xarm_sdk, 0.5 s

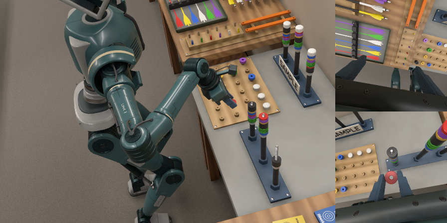R 396 -336 1001, 48 1 -88, 0 -100 -1, 28. L 507 303 1176, 0 0 -100, 0 -100 0, 110. Base. Camera 139 -1327 2049, 3 70 -72, 97 -20 -16
right.set_servo_cartesian([395.9, -335.6, 1000.8, -179.2, -28.8, -0.2])
right.set_gripper_position(215)
left.set_servo_cartesian([507.4, 302.8, 1176.1, 180.0, 0.0, 0.1])
left.set_gripper_position(850)
base.move(0.0, 0.0, 0.0)

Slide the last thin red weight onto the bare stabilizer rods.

right.set_servo_cartesian([416.3, -474.8, 1030.4, -179.9, -29.0, 0.2])
right.set_gripper_position(124)
left.set_servo_cartesian([507.6, 302.7, 1176.2, 180.0, 0.0, 0.1])
